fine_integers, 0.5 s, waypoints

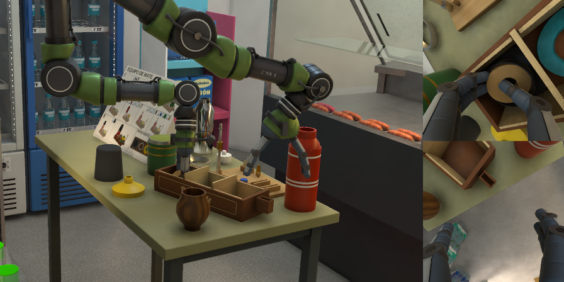R 629 -58 161, 0 0 -100, 100 0 0, 126, tips 0 -75 146, 12 74 147, -12 74 147. L 427 248 54, 2 38 -93, -4 -93 -38, 13, tips 0 16 145, 12 -15 146, -12 -15 146. Base. Camera 250 -1534 666, 14 95 -28, 99 -13 5
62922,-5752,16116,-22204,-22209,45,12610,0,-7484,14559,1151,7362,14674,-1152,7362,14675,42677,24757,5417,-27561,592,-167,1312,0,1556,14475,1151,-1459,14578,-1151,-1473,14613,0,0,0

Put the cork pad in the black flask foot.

62939,-5761,16116,-22197,-22202,42,12610,0,-7483,14560,1152,7360,14675,-1151,7360,14675,42690,24741,5142,-27571,585,-183,0,0,254,13973,1151,-360,14178,-1151,-278,14107,13,-7,-4
